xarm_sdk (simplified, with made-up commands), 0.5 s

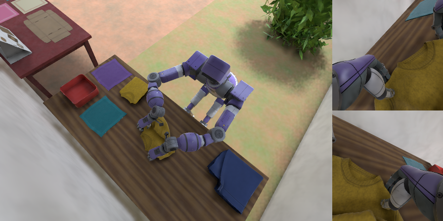R 645 -165 17, 0 1 -100, 87 -48 0, 27, tips 14 25 125, 21 68 125, 4 67 125, -12 68 121. L 730 18 16, 0 0 -100, -89 46 0, 27, tips 15 -25 125, 21 -68 125, 4 -66 125, -12 -66 122. Base. Camera 903 194 1196, -36 -26 -89, -68 73 6
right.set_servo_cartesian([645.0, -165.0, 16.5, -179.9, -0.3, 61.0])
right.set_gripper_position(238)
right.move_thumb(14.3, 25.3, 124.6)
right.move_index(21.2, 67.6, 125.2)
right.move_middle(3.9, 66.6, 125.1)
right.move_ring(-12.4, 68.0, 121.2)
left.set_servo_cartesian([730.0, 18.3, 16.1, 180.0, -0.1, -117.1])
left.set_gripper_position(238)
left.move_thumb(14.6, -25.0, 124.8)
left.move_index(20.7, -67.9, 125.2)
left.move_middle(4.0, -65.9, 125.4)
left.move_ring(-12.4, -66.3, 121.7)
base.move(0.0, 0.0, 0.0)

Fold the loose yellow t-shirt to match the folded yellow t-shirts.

right.set_servo_cartesian([642.3, -164.0, 11.7, -180.0, -0.1, 61.0])
right.set_gripper_position(97)
right.move_thumb(14.6, 34.1, 124.8)
right.move_index(21.2, 60.0, 125.2)
right.move_middle(3.9, 57.2, 125.2)
right.move_ring(-12.4, 60.3, 121.3)
left.set_servo_cartesian([727.6, 20.5, 11.3, 180.1, -0.1, -117.1])
left.set_gripper_position(84)
left.move_thumb(15.5, -34.8, 124.0)
left.move_index(20.7, -59.4, 125.2)
left.move_middle(4.0, -56.3, 125.5)
left.move_ring(-12.4, -56.7, 121.7)
base.move(0.1, 0.0, 0.0)
